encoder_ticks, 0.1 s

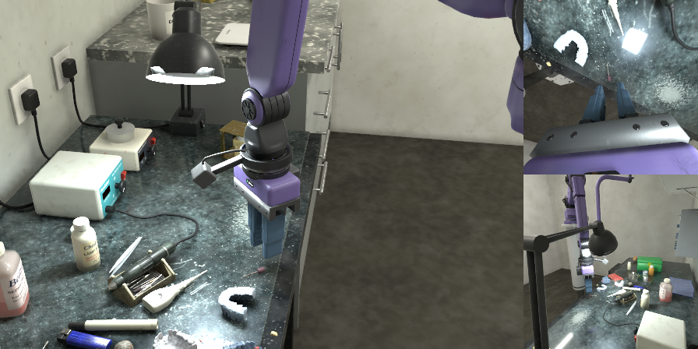R joints 11 -2 74 96 0 11 96, 489 -85 51, 0 0 -100, 97 -25 0, 23. Camera 7 426 583, 59 -62 -51, -72 -69 0
2177,2024,2885,3135,2044,2174,3135,23

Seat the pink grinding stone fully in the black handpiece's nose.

2174,2026,2907,3119,2044,2169,3148,20
